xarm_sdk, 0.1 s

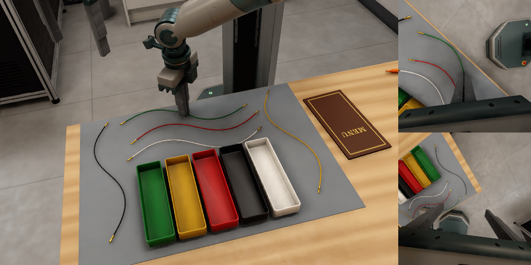R 717 -94 270, 0 0 -100, 0 -100 0, 128. L 593 76 15, 0 0 -100, -100 -3 0, 1. Camera 1163 471 680, -57 -35 -74, -47 88 -6
right.set_servo_cartesian([716.6, -93.9, 269.6, 179.9, 0.1, 0.0])
right.set_gripper_position(850)
left.set_servo_cartesian([593.0, 75.9, 14.8, 180.0, 0.1, -88.3])
left.set_gripper_position(9)

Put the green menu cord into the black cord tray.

right.set_servo_cartesian([716.5, -93.6, 269.9, 179.9, 0.1, 0.0])
left.set_servo_cartesian([593.4, 75.5, 65.6, 180.1, 0.1, -88.3])
left.set_gripper_position(0)
